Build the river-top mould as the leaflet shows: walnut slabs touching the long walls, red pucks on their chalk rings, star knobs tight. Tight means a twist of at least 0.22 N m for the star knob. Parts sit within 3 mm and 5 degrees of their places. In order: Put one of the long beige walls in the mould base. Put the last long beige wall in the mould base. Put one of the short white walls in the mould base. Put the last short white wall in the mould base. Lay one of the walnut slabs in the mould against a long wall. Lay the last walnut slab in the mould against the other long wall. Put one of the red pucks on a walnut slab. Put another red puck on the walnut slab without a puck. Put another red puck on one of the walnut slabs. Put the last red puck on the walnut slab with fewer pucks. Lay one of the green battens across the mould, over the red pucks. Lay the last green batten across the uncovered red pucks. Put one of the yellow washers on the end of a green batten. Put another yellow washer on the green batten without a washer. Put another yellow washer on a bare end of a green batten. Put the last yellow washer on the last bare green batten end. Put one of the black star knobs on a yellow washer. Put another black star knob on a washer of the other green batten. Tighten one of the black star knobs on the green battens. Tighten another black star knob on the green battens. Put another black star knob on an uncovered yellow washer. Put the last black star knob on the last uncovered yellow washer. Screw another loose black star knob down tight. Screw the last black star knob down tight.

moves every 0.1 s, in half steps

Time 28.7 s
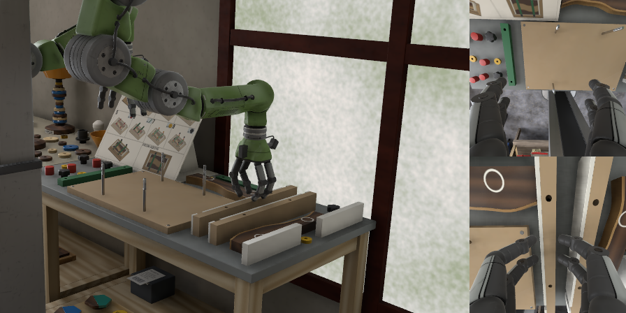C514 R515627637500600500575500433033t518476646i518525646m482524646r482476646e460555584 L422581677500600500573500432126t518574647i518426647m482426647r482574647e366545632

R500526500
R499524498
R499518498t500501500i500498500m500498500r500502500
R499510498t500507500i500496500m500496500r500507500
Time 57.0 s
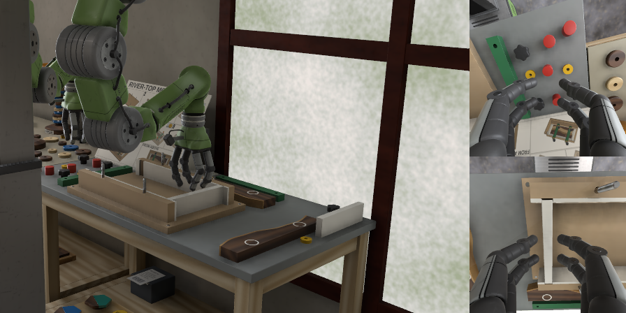C514 R476619629500600501426499567031t519477647i518523647m482524646r482477647e439571563 L377615728501600500447501585034t518525646i518475647m482475647r482525647e370563652

B502491500
B505480500
B507472500
B506475500
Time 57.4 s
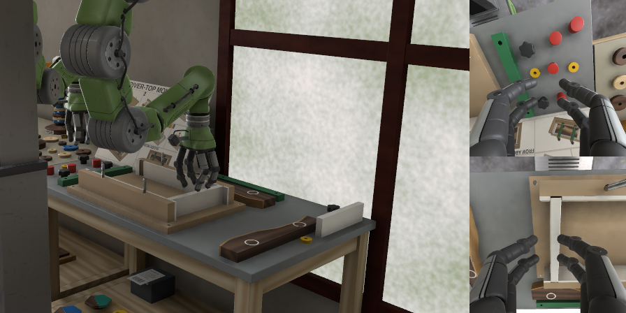C514 R481618627500600501426500567031t519477647i518523647m482524647r482477647e445571560 L381615725501600499447501585034t518525646i518475647m482475647r482525647e376563648

hold
hold
hold
hold
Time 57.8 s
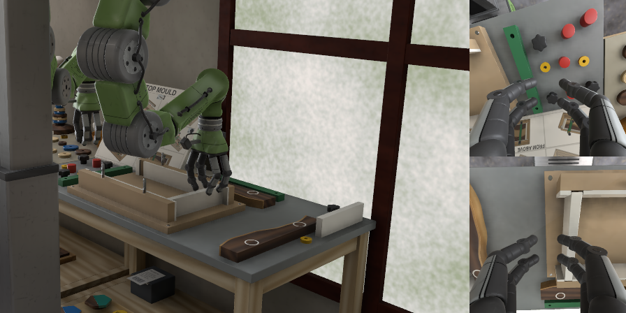C514 R485619624499600501426499567031t519477647i518523647m482523647r482477647e448571558 L386615722500600500447500585034t518525646i518475647m482475647r482525647e379563647

hold
hold
hold
hold
